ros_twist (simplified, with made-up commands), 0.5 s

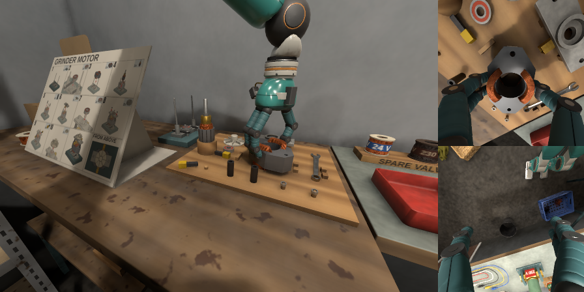R 305 -357 194, 0 0 -100, 0 100 0, 126, tips 0 -75 146, 12 74 147, -12 74 147. L 493 212 54, 0 0 -100, 93 -37 0, 60, tips 0 40 145, 12 -37 147, -12 -37 147. Base. Head 44 23. Camera 174 65 195, 66 65 -38, 70 -71 0

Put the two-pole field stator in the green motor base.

right_twist: {linear: {x: 0.000, y: 0.000, z: 0.000}, angular: {x: 0.00, y: 0.00, z: 0.00}}
right_gripper: {position: 0.126}
right_thumb: {thumb_x: 0.000, thumb_y: 0.000, thumb_z: 0.000}
right_index: {index_x: 0.000, index_y: 0.000, index_z: 0.000}
right_middle: {middle_x: 0.000, middle_y: 0.000, middle_z: 0.000}
left_twist: {linear: {x: -0.002, y: 0.030, z: 0.191}, angular: {x: 0.00, y: 0.01, z: -0.08}}
left_gripper: {position: 0.045}
left_thumb: {thumb_x: 0.000, thumb_y: 0.000, thumb_z: 0.000}
left_index: {index_x: 0.000, index_y: 0.000, index_z: 0.000}
left_middle: {middle_x: 0.000, middle_y: 0.000, middle_z: 0.000}
cmd_vel: {linear: {x: 0.000, y: 0.000}, angular: {z: 0.000}}
head: {pan: 0.00, tilt: 0.00}
